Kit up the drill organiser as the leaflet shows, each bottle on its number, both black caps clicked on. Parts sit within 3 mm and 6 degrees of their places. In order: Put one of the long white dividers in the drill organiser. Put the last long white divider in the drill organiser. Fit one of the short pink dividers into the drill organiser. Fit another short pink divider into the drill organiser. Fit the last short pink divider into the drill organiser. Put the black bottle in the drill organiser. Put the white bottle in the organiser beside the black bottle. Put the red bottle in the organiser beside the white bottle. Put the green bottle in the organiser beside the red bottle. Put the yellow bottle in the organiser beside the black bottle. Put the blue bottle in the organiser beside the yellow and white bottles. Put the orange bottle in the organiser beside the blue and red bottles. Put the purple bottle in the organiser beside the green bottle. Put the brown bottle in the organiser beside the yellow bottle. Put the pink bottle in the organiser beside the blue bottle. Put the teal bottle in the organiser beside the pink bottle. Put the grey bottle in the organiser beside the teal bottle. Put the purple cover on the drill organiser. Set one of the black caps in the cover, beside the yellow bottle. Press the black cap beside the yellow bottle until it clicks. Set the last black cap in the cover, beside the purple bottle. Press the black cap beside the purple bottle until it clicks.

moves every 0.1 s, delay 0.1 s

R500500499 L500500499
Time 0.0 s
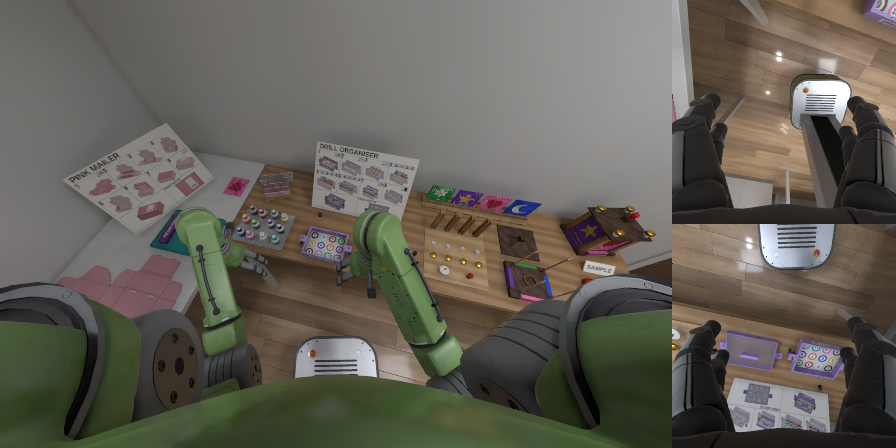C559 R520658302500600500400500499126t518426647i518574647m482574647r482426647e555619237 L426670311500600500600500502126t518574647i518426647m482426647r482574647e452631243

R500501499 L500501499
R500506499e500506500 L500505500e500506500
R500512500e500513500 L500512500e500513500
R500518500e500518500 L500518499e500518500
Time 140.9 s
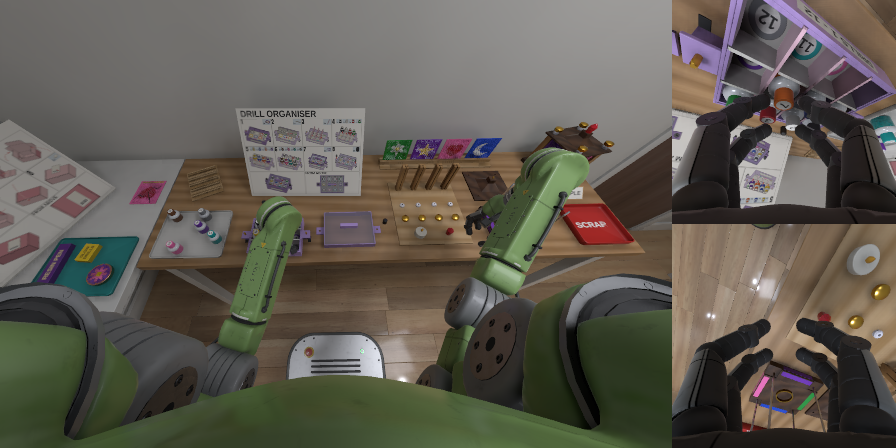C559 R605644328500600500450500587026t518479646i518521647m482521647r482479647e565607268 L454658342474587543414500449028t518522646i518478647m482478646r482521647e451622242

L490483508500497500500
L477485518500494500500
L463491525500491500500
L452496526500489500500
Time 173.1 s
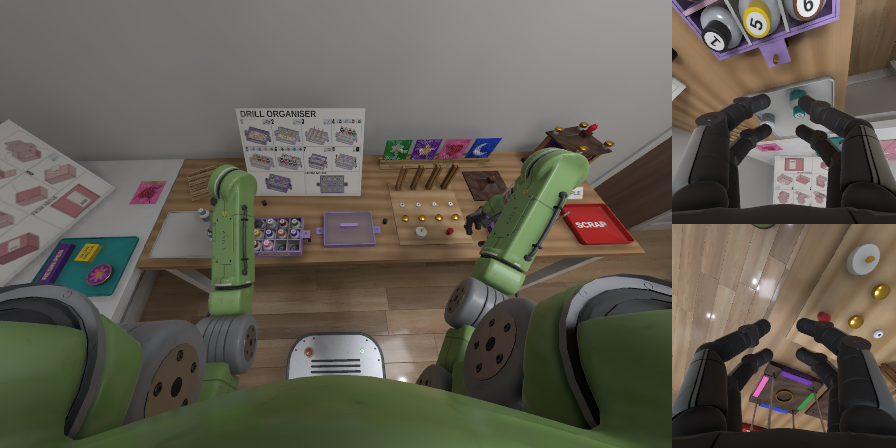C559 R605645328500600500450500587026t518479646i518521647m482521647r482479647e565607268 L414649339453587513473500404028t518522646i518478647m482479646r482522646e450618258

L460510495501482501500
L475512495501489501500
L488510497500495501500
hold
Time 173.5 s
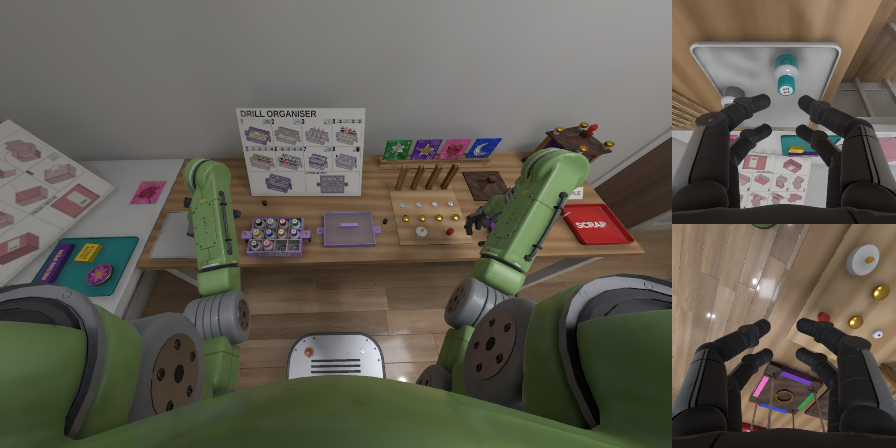C559 R605644328500600500450500587026t518479646i518521647m482521647r482479647e565607267 L397653338451587500501500400028t518522646i518478647m482479646r482522646e446617266

hold
L500500499
hold
L500503499
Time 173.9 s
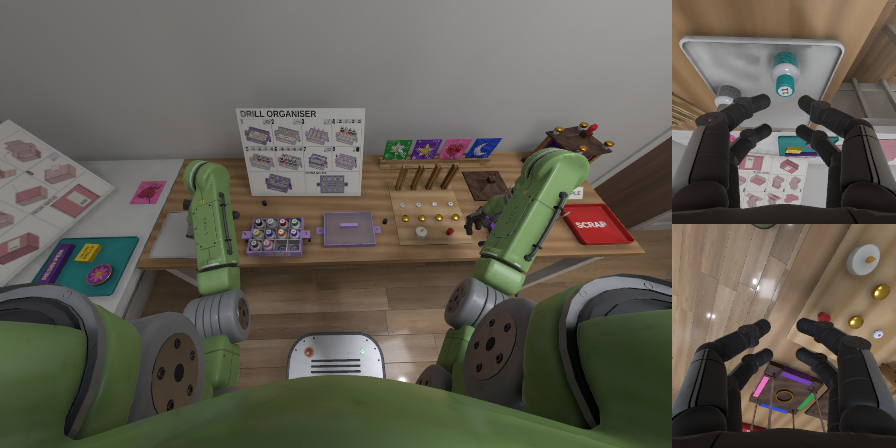C559 R605644328500600500450500587026t518479646i518521647m482521647r482479647e565607267 L395654338450587499502500400028t518522646i518478647m482479646r482522646e445617266

L501508499
L501510499
L500509499501500500500
L500506499
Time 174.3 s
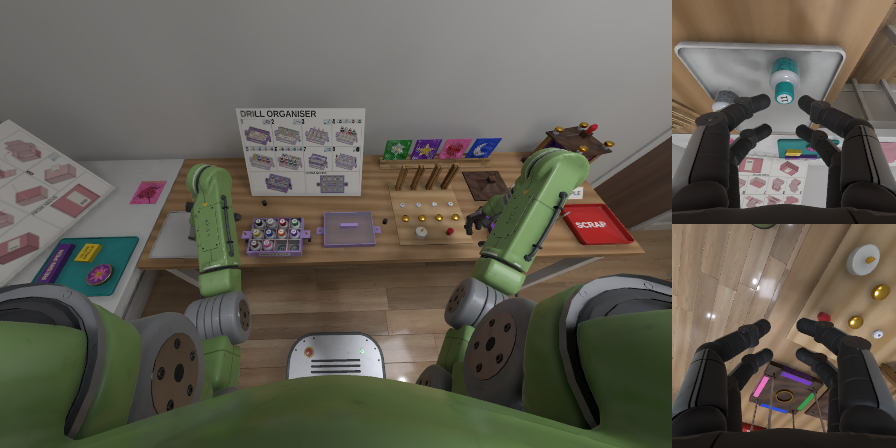C559 R605644328500600500450500587026t518479646i518521647m482521647r482479647e565607268 L396657338450587499502500400028t518522646i518478647m482479646r482522646e446618265

hold
hold
hold
L500500499t500496500i500505500m500504500r500496500
hold
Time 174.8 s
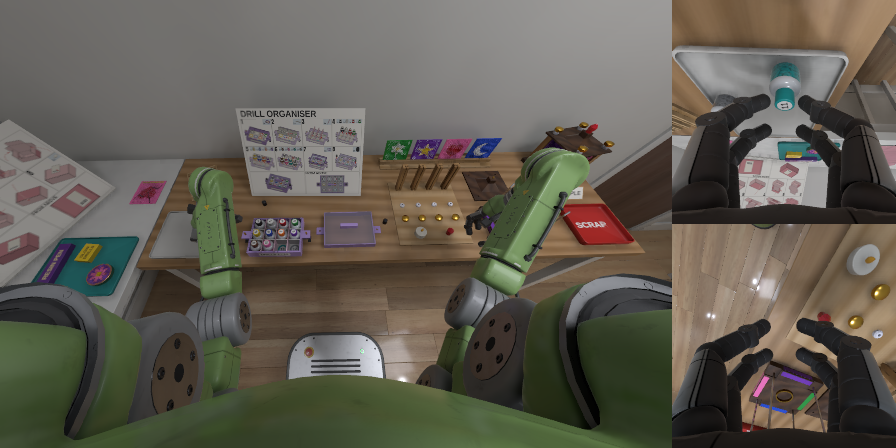C559 R605644328500600500450500587026t518479646i518521647m482521647r482479647e565607268 L396659338450587499502500400028t518522646i518478647m482479646r482522646e446619265

L499500499t500496500i500505500m500504500r500496500
L499500499t500496500i500505500m500504500r500495500e498511505
Lt500499500i500502499m500501500r500499500e498511505
L500500499t500489496i500517493m500516494r500484494
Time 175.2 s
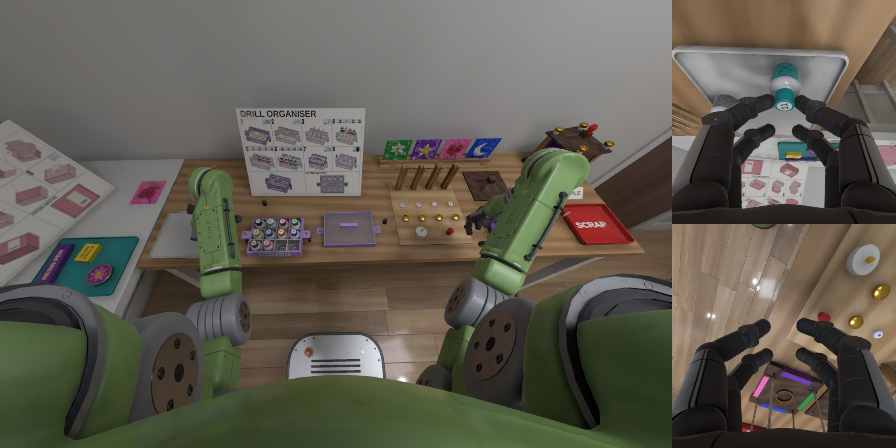C559 R605644328500600500450500587026t518479646i518521647m482521647r482479647e565607268 L396659338450587499502500400018t518517647i518483647m482483646r482517646e446619265

Lt500479489i500532483m500530484r500471484
Lt500473485i500538477m500535478r500465478
L500498499t500476487i500534480m500522486r500478486
L500492499i500534481m500522488r500478488
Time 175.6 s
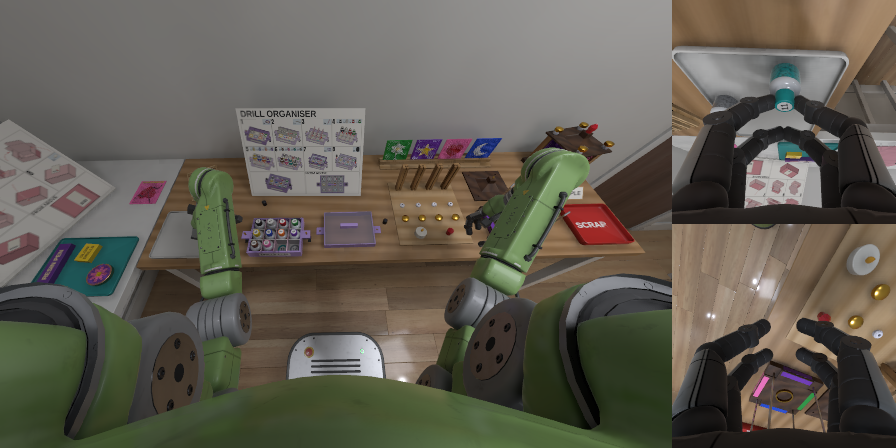C559 R605644328500600500450500587026t518479646i518521647m482521647r482479647e565607268 L396659338450587499502500400014t518515645i518485646m482495641r482505641e446619265

L502484499500502500500t500477489m500521488
L510475500500505500500
L520469500500509500500r500479488
L534468501500514500500t500478490i500533483m500520489r500480489
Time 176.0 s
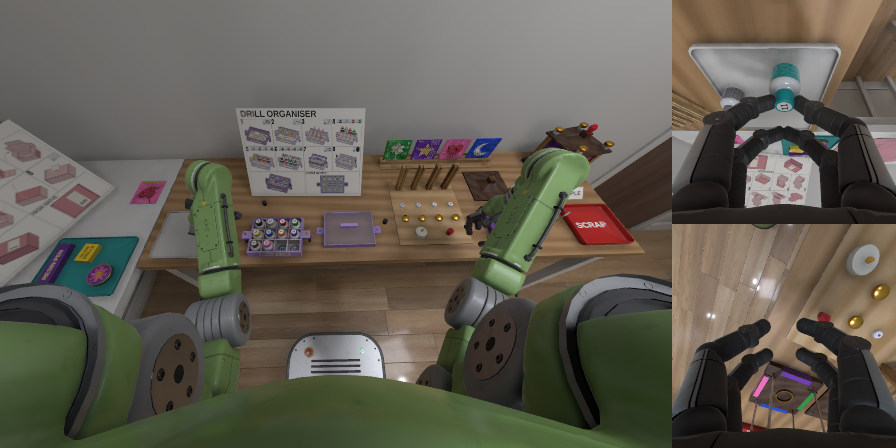C559 R605644328500600500450500587026t518479646i518521647m482521647r482479647e565607267 L399651338450587502497500400014t518515645i518485646m482495642r482505642e446617264

L545470502499517500500t500479490i500532483m500519489r500481489
L552475500499519500500i500531484m500518490r500482490
L556480497500520499500t500480491i500530485m500517491r500483491
L557486493500521499500i500529485
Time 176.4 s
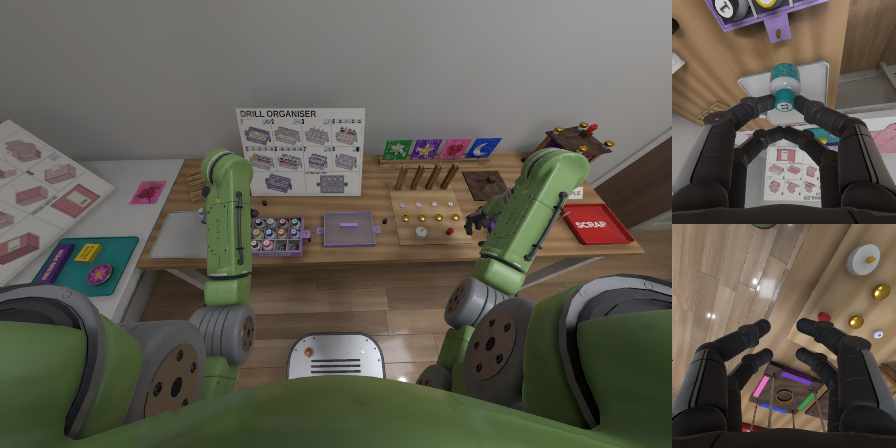C559 R605644328500600500450500587026t518479646i518521647m482521647r482479647e565607268 L418639339452586514471500404014t518515646i518485646m482495642r482505642e450614259

L557492489500521499500t500481491i500528486m500516491r500484491
L556501485499520500500t500481492m500516492r500484492
L553509483499519500500i500527487m500515492r500485492
L541520485500516499500
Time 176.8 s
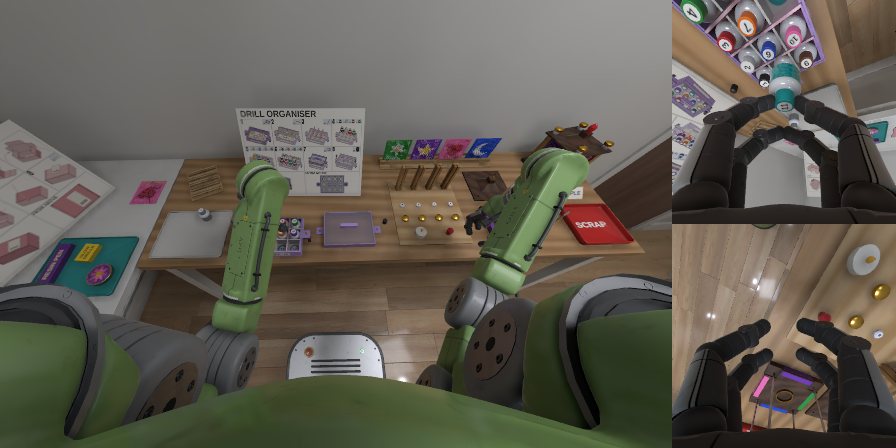C559 R605644328500600500450500587026t518479646i518521647m482521647r482479647e565607268 L443637335458586528444500417014t518515646i518485646m482495642r482505642e452614250

L527529490500512499500
L513529495499508499500t500483492i500525488m500513493r500487493
L504522497499505499500t500484493i500524489m500512494r500488494
L500512498i500523490m500511495r500489495
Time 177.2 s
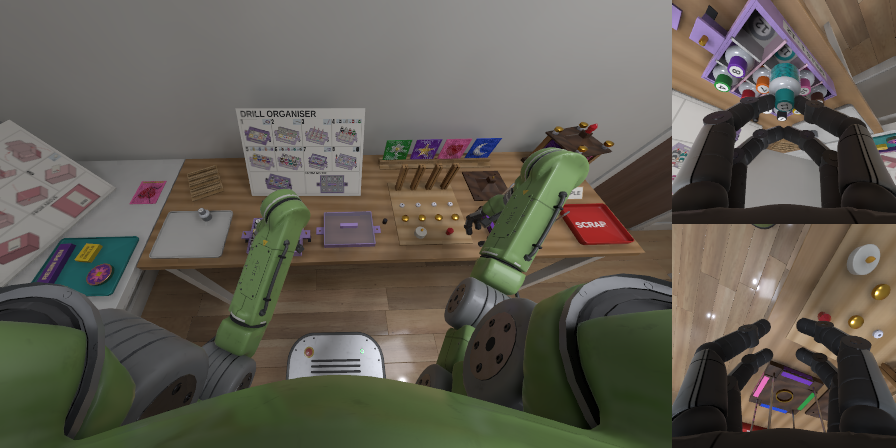C559 R605644328500600500450500587026t518479646i518521647m482521647r482479647e565607268 L453648332464587534431500427014t518515646i518485646m482495642r482505642e451618242

Lt500485494i500522490
L500500499m500510495r500490495
Lt500486494i500522491
Li500520492m500509496r500491496
Lt500487495m500508496r500492496
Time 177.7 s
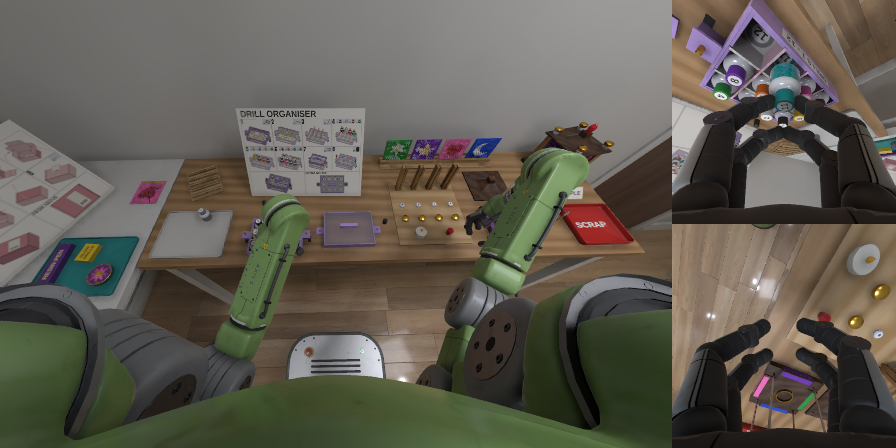C559 R605644328500600500450500587026t518479646i518521647m482521647r482479647e565607268 L453650332464587534430500428015t518516646i518485646m482494643r482506643e450619241

L500501499i500519492
L500503499r500493497
L500504499m500507497
L500505499t500488495i500518493r500494497
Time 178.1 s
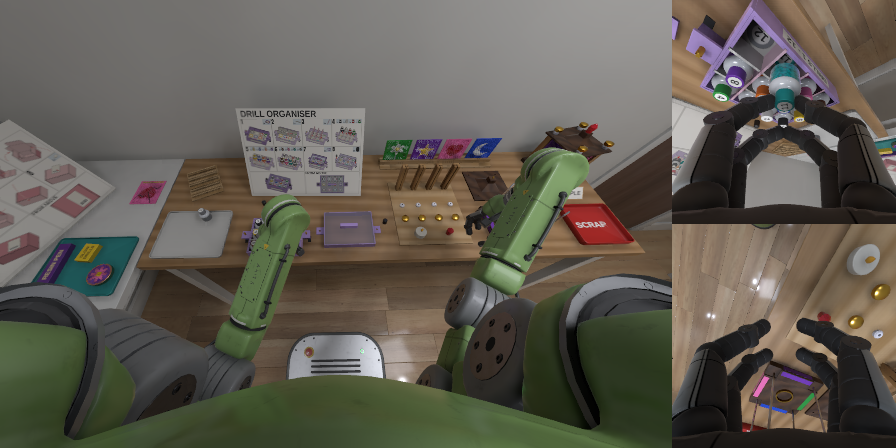C559 R605644328500600500450500587026t518479646i518521647m482521647r482479647e565607268 L454651332464587534431500428015t518516646i518485646m482494643r482506643e450620241

L500505499i500517493m500506497
L499505499
L499505499r500494497
L499505499
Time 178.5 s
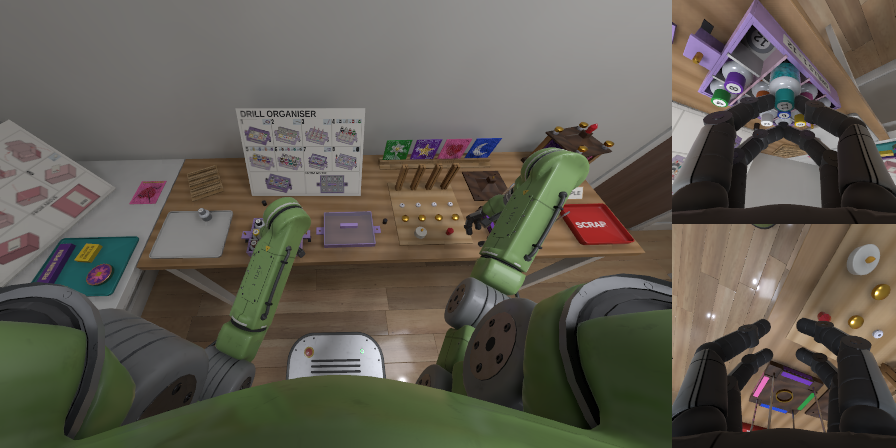C559 R605644328500600500450500587026t518479646i518521647m482521647r482479647e565607268 L454653332464587534430500428015t518516646i518485646m482494643r482506643e450620241

L500505500
L500505499
L499506499
L499506499
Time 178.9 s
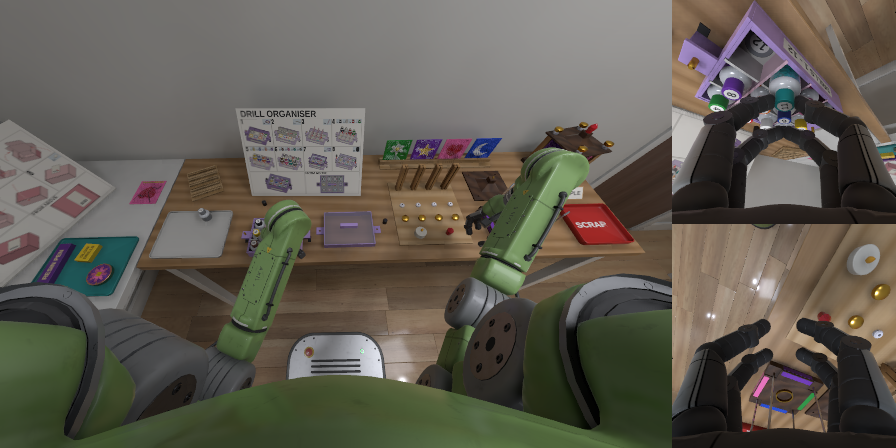C559 R605644328500600500450500587026t518479646i518521647m482521647r482479647e565607268 L454656332464587534431500428015t518516646i518485646m482494643r482506643e450621240

L500505499
L500504499
L499503499
L499502499
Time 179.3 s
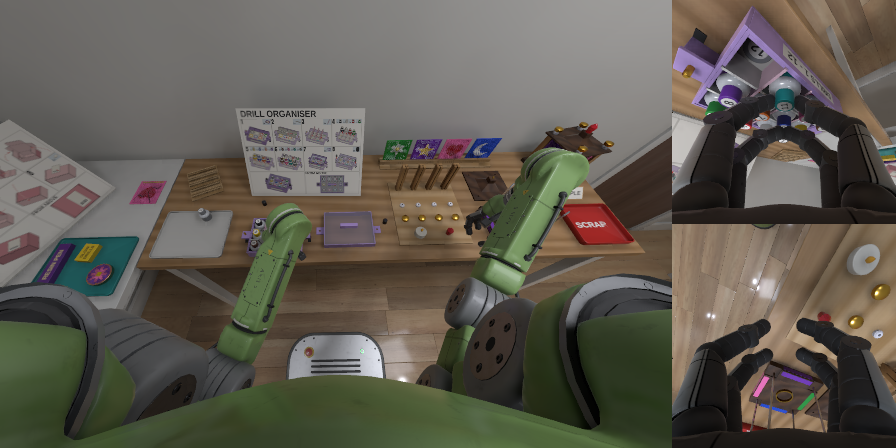C559 R605644328500600500450500587026t518479646i518521647m482521647r482479647e565607268 L454658332464587534430500428015t518516646i518485646m482494643r482506643e450622240

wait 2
L500499499t500494498i500509497m500503499r500497499
Lt501500500i500501500m500501500r500499500
Lt500501500i500499500m500499500r500501500
L499499499t500501500i500498500m500498500r500502500
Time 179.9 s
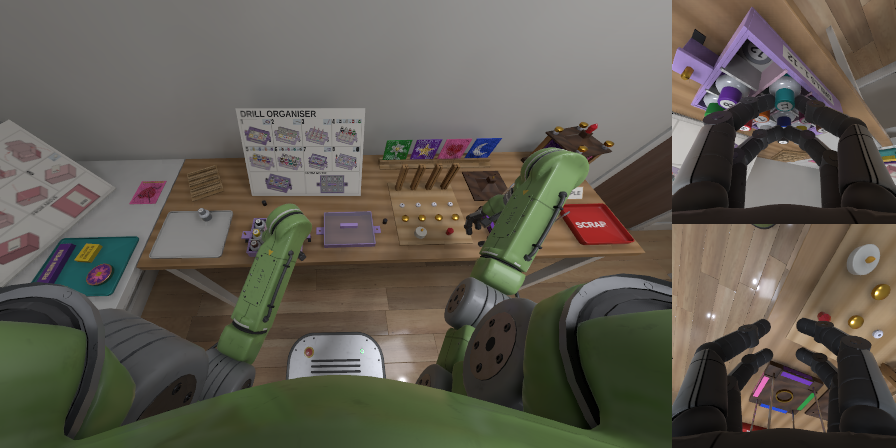C559 R605644328500600500450500587026t518479646i518521647m482521647r482479647e565607268 L454659332464587534430500428017t519517647i518484647m482493643r482507643e450622240

Lt500502500i500498500m500498500r500502500
Lt500503500i500498500m500497500r500503500
Lt500505500i500496500m500491502r500509502
Lt500503500m500489503r500510503
Lt500501500m500490503r500510503
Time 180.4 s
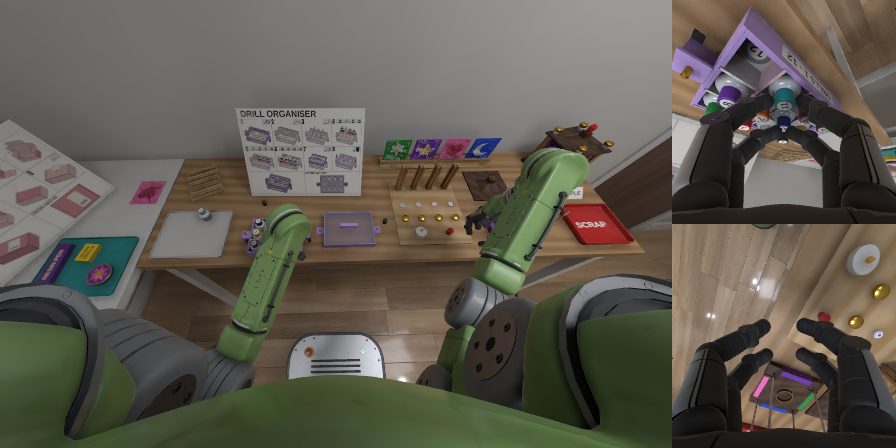C559 R605644328500600500450500587026t518479646i518521647m482521647r482479647e565607268 L454659332464587534431500428024t519521647i518481647m482489644r482511644e450622240

L500498499m500493502
L500492499r500504501
L497487501
L486487507
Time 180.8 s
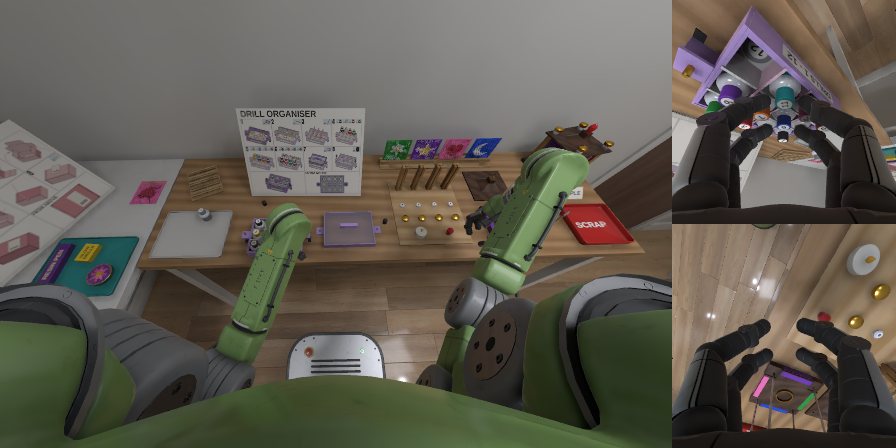C559 R605644328500600500450500587026t518479646i518521647m482521647r482479647e565607268 L454657332464587534430500428028t519522647i518478647m482479647r482520647e450621240

L474490515m500499500r500501500
L462494523
L455497527
L452498529
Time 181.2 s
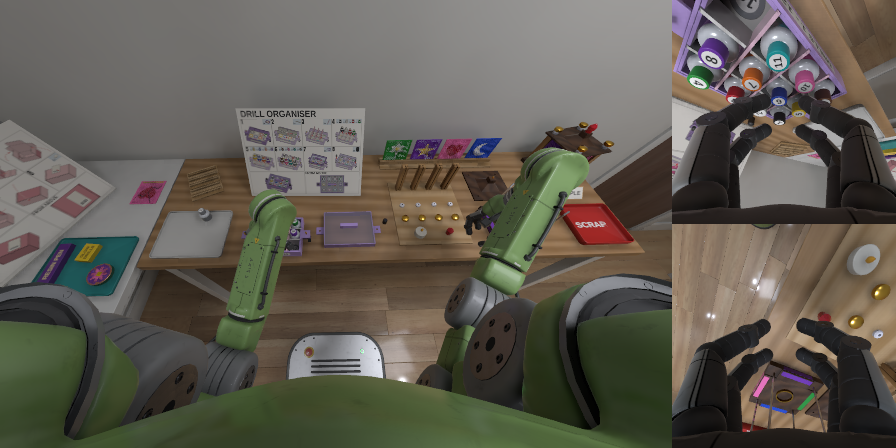C559 R605644328500600500450500587026t518479646i518521647m482521647r482479647e565607268 L444653338465587534430500428028t519522647i518478647m482478647r482522647e451621245

L451498530
L450498529501499501500
L449498528
L448499527
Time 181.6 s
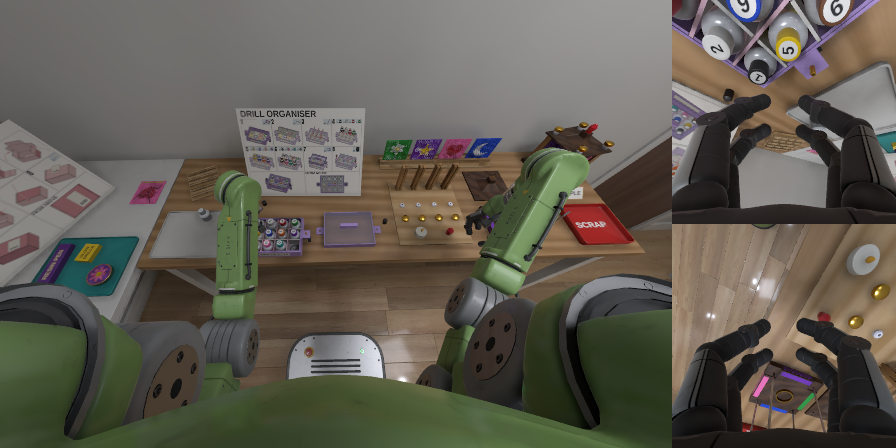C559 R605644328500600500450500587026t518479646i518521647m482521647r482479647e565607268 L423653351465587534431500428028t519522647i518478647m482478647r482522647e450622256

L447498524
L446498518
L446498512
L451499505
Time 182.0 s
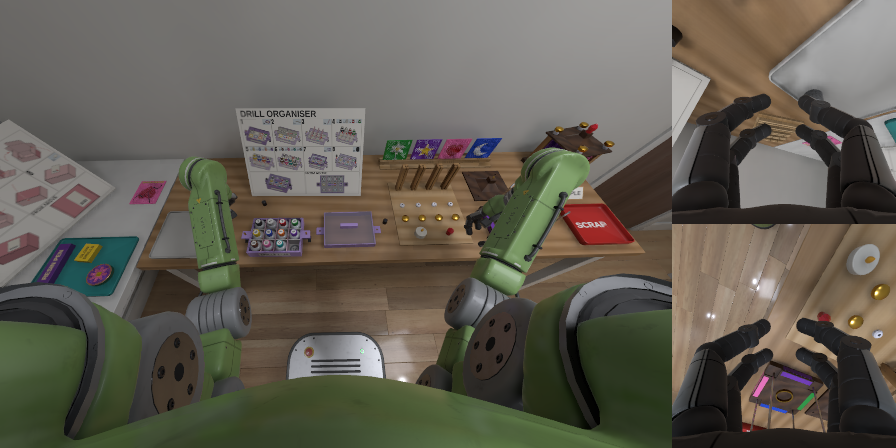C559 R605644328500600500450500587026t518479646i518521647m482521647r482479647e565607267 L400652361465587533431500427028t519522647i518478647m482478647r482522647e443620269

L459500500
L472503499
L485507499
L494505499
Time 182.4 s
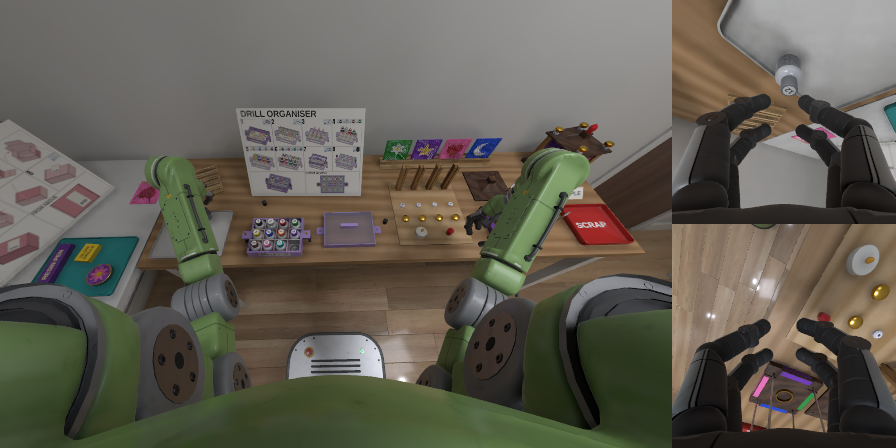C559 R605644328500600500450500587026t518479646i518521647m482521647r482479647e565607267 L383653362465587534431500428028t519522647i518478647m482478647r482522647e437619274

L499502499
hold
Le500510501
hold
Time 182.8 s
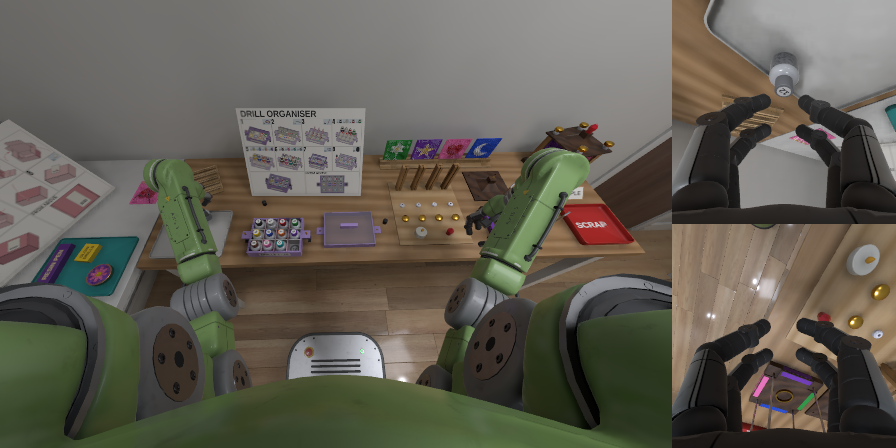C559 R605644328500600500450500587026t518479646i518521647m482521647r482479647e565607267 L381654363464587534431500428028t519522647i518478647m482478647r482522647e436619274

hold
L500504499
L501509499
L501510499
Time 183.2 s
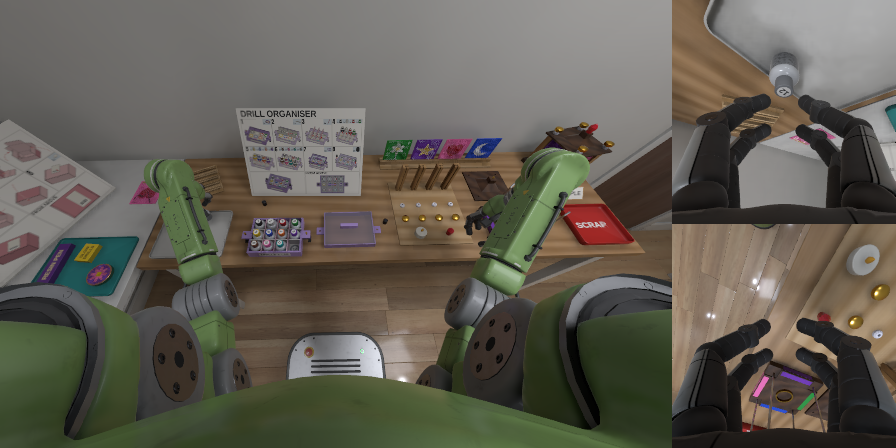C559 R605644328500600500450500587026t518479646i518521647m482521647r482479647e565607267 L381655363464587534431500428028t519522647i518478647m482478647r482522647e436621274

L500508499
Le501507500
hold
hold
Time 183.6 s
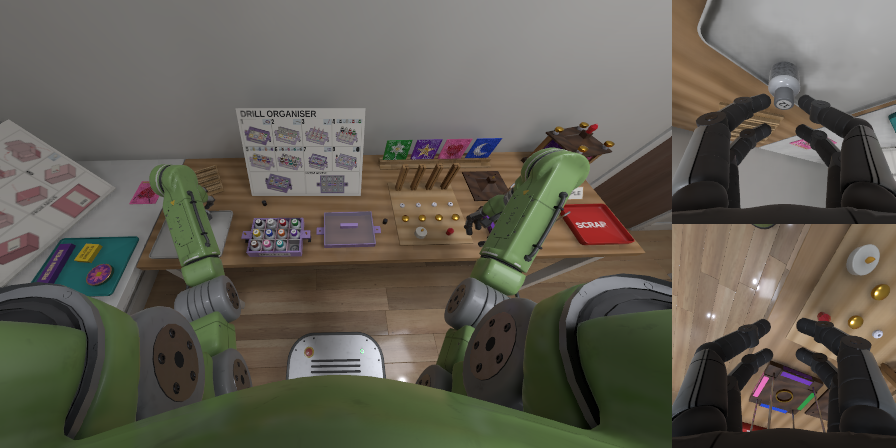C559 R605644328500600500450500587026t518479646i518521647m482521647r482479647e565607267 L382659362464587534431500428028t519522647i518478647m482478647r482522647e437622273

hold
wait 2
L501499499
hold
hold
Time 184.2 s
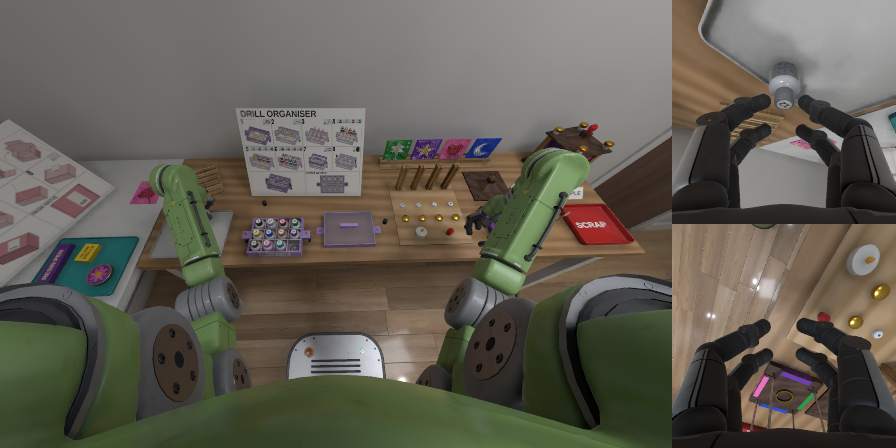C559 R605644328500600500450500587026t518479646i518521647m482521647r482479647e565607267 L382659362464587534431500428028t519522647i518478647m482478647r482522647e437623273

hold
L500500499t500495500i500506500m500505500r500495500
L499501499
Lt500495500i500506500m500505500r500495500
Lt500498499i500503499m500502499r500498499
Lt500488495i500517492m500517493r500483493
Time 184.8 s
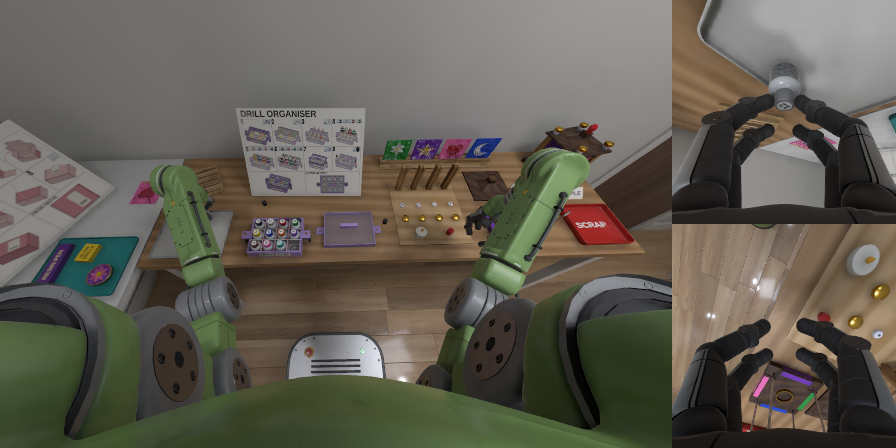C559 R605644328500600500450500587026t518479646i518521647m482521647r482479647e565607267 L382659362464587534431500427019t519517647i518483647m482482647r482518647e437623273

Lt500478489i500531483m500530484r500470484
Lt500474486i500537478m500533480r500467480
Lt500475487i500535480m500523486r500477486
L501498499t500476489i500534482m500521488r500479488
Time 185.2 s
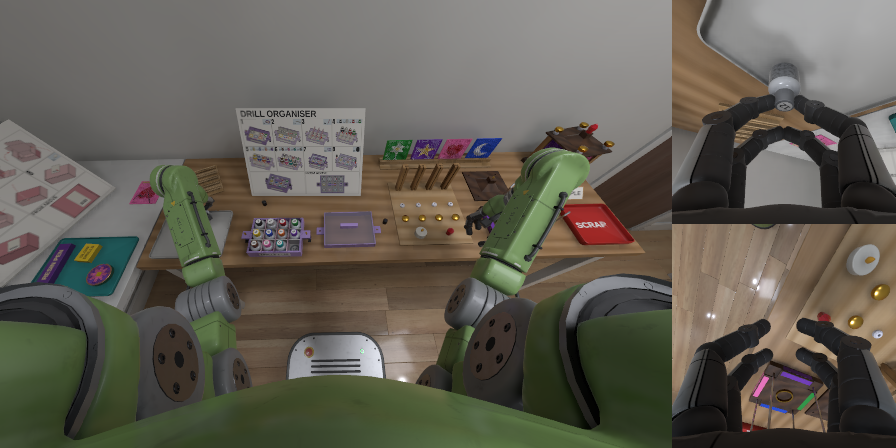C559 R605644328500600500450500587026t518479646i518521647m482521647r482479647e565607267 L382659362464587534431500427014t519515646i518485646m482495641r482505641e437623273

L502492499t500477489i500533482
L505486499
L517482497500501500500t500478489i500532483m500520489r500480489
L530482496500503500500t500479490i500531484m500518490r500482490
